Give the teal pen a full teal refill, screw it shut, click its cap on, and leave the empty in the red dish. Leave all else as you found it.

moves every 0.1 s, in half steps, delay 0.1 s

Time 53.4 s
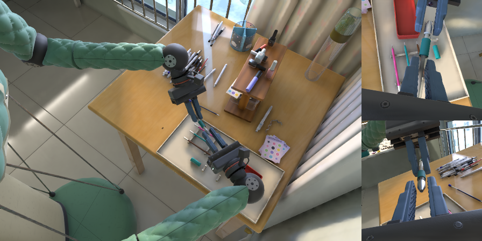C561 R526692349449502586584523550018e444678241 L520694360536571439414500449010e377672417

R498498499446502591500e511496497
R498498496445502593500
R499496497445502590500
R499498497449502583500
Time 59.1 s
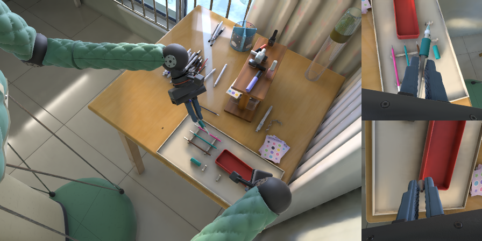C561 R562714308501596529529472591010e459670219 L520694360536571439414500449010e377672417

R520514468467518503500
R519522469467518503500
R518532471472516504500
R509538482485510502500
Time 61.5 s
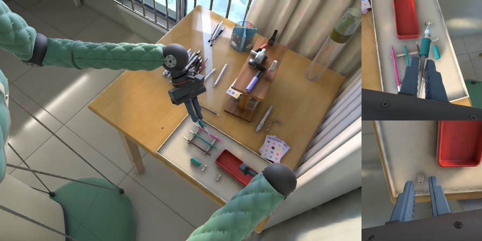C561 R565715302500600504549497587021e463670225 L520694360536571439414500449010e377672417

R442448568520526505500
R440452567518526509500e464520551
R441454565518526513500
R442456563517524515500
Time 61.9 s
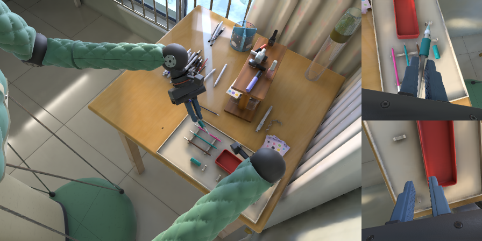C561 R551703319497598520567488573021e453675236 L520694360536571439414500449010e377672417

R442454563515524518500
R442454560512524522500
R443456559511522523500
R444458557510520522500e479504569
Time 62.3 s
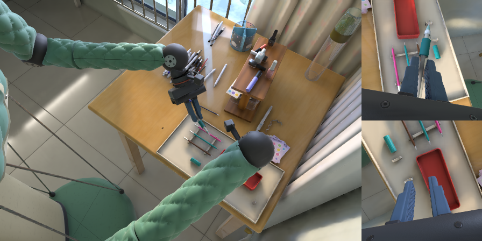C561 R538693333486594531581493558021e444678251 L520694360536571439414500449010e377672417

R456474545506514518500e497500536
R464488539503508514500e510498511
R473502533502504508500e507498507
R478512529e499498513
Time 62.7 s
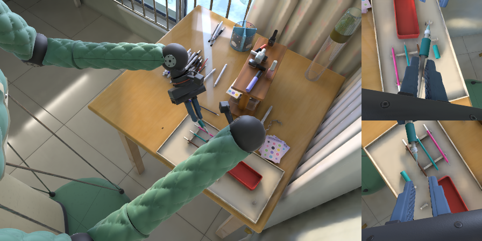C561 R530690342479591535586500552021e443679255 L520694360536571439414500449010e377672417

R483514525e495500516
R485512521e496500514
R490506513e501500510
Re504498505
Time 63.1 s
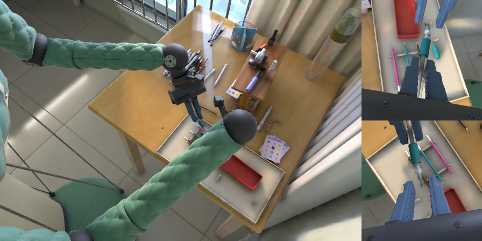C561 R527693347479591535586500552021e440679258 L520694361536571439414500449010e377672417

R500498496
hold
R498498496500502500500
hold
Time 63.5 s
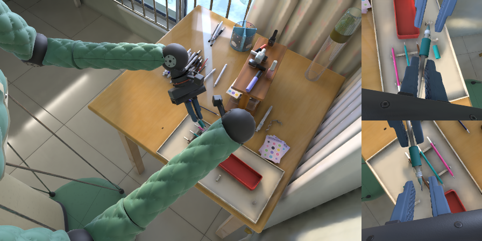C561 R528693347479591535586500552021e440679258 L520694360536571439414500449010e377672417

hold
R497498501
R497498501500500500494
hold
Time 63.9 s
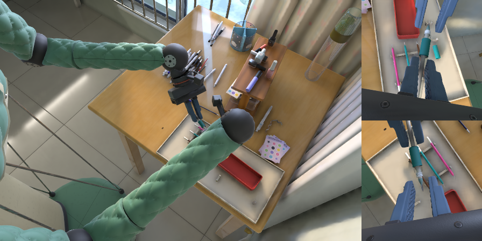C561 R527693347479591535586500551021e440679258 L520694361536571439414500449010e377672417

hold
R499498497500500500494
hold
R499498497500500500497
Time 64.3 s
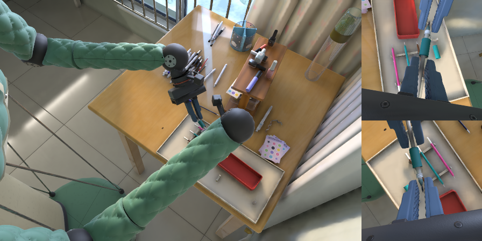C561 R527693347479591535586500551010e440679258 L520694360536571439414500449010e377672417

hold
R498496496500500500497
hold
R498498499
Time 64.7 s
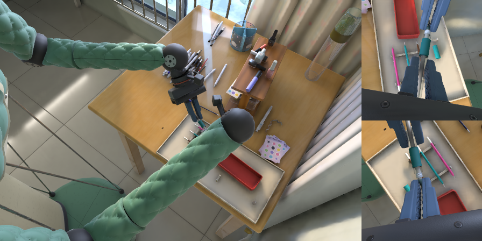C561 R527693347479591535586500551004e440679258 L520694360536571439414500449010e377672417

R502498492500498500504
R509496482
R515496472
R518498464
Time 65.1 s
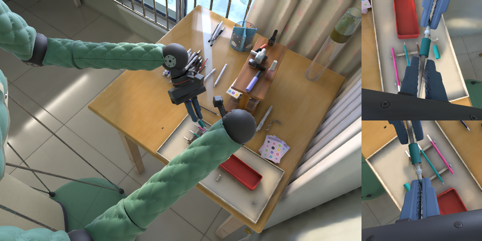C561 R529693345479591535586500552004e441679256 L520694361536571439414500449010e377672417

R526496450e523496470
R535496435e551490425
R543496426e576478385
R544494424e579468379
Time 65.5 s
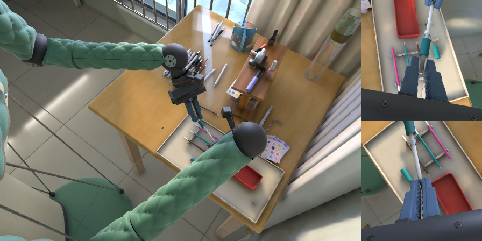C561 R535693333479592534586500552005e451677240 L520694361536571439414500449010e377672417

R536494433e552472415
R528496451e525484459
R515496472
hold
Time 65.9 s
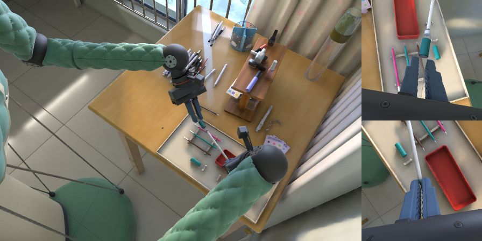C561 R543693321479591535586500552005e458673227 L520694360536571439414500449010e377672417

hold
R498498499
hold
hold
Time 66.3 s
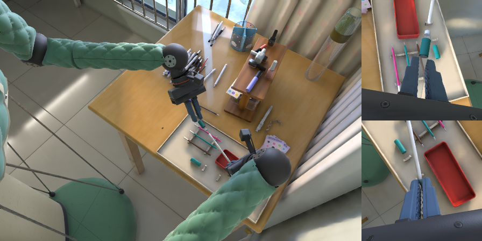C561 R544693320479591535586500552005e458672227 L520694360536571439414500449010e377672417

hold
R498498496
hold
R498498499
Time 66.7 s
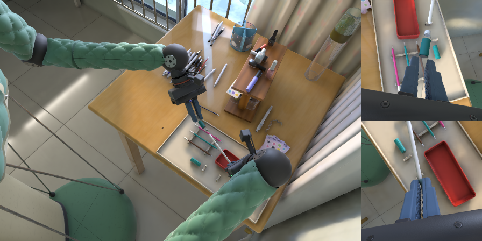C561 R544693320479591535586500552005e457672226 L520694360536571439414500449010e377672417

hold
hold
R510508499503498495500
R526522500504494490500
R546540498505490484500
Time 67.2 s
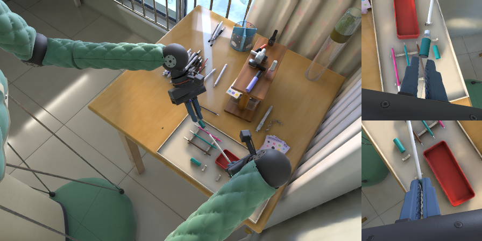C561 R545694320480591535585498553005e458672226 L520694360536571439414500449010e377672417

R564554499509486477500
R573562500513484475500
R570560501513484475500
R552544499510490480500
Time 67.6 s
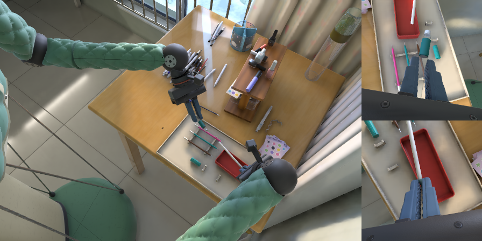C561 R560707320490591540577481561005e463670225 L520694360536571439414500449010e377672417

R532526498506494487500
R514510499
hold
hold
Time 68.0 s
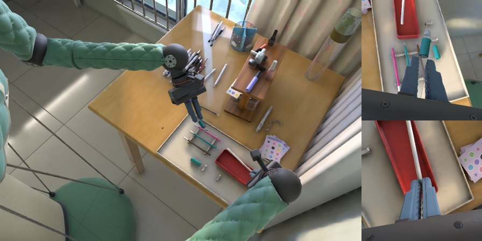C561 R566713320495590543573473564005e464670226 L520694360536571439414500449010e377672417

hold
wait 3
R500496500
hold
hold
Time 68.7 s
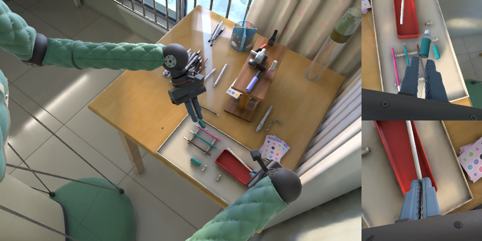C561 R566713320495590543573473563005e464670226 L520694360536571439414500449010e377672417

hold
R498508499
R497522498
R496536500
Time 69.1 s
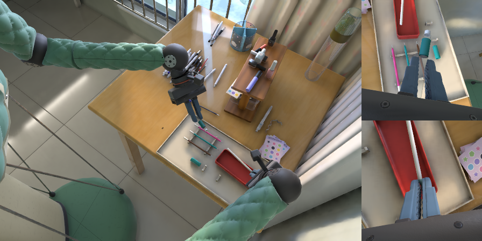C561 R566716320495590543573474563005e463670226 L520694360536571439414500449010e377672417

R498544499
R498536499
R498524499
R498516499
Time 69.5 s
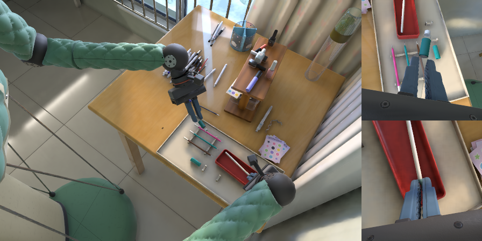C561 R566724320495590543573473563005e462671227 L520694360536571439414500449010e377672417

R498512499501500498510
R498506499501500498508
hold
hold
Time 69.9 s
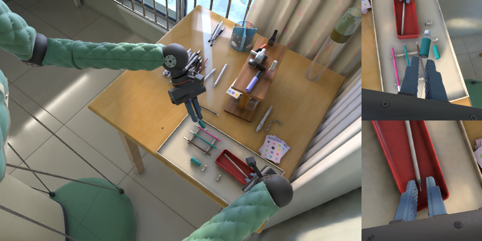C561 R566726320496590543572473563013e462671228 L520694360536571439414500449010e377672417

hold
hold
R498480499
R496462502499498502507
R483444516500494507500
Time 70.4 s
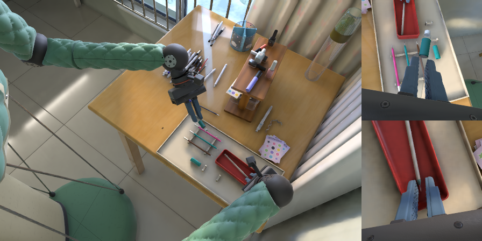C561 R566722320495590543572473564016e462671227 L520694360536571439414500449010e377672417

R468436532504490512500
R450456551506486520500e523496528
R434482565507482528500
R427496570506478532500
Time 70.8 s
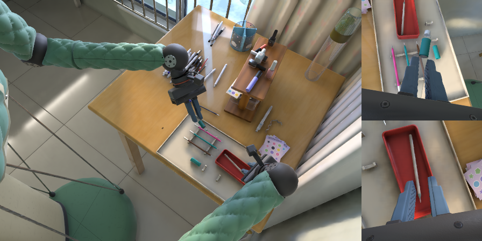C561 R558713329481587545569479569020e465670232 L520694360536571439414500449010e377672417

R427496570506480532500
R430496568504482531500
R435496561504482528500
R447494547504486524500
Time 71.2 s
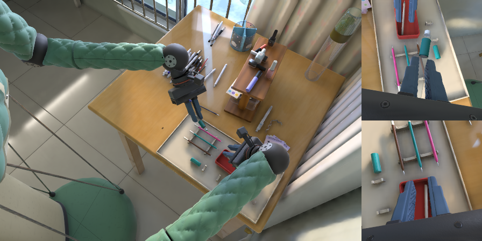C561 R542713344455578543562492578020e467671245 L520694360536571439414500449010e377672417

R464494532502492515500
R484496514500496507500
hold
hold
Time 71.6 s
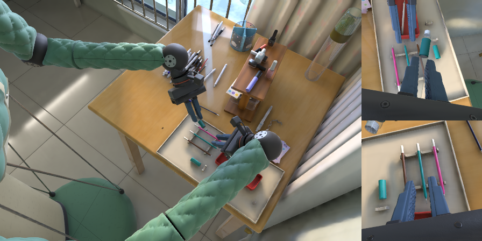C561 R536713351445573541558497582020e467671249 L520694361536571439414500449010e377672417

hold
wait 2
R498498496
hold
hold
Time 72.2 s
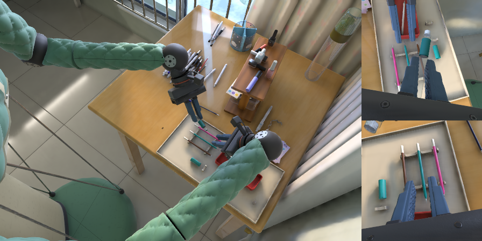C561 R536713350445573541558497582020e467671249 L520694361536571439414500449010e377672417

hold
R499510497
R499524497500502500500
R499536497
